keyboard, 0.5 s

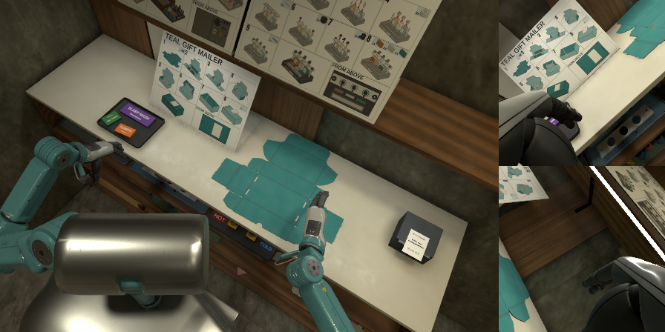R 246 970 447, 39 75 53, 10 -61 79, 96, tips 15 -12 123, 21 106 124, 4 106 125. L -386 992 603, 0 100 0, -53 0 -85, 96, tips 15 12 123, 21 -106 124, 4 -106 125. Base. Camera 1945, 4 85 53, 100 -5 0

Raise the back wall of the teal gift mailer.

R> d3 f56 s58 k9 e14 j18
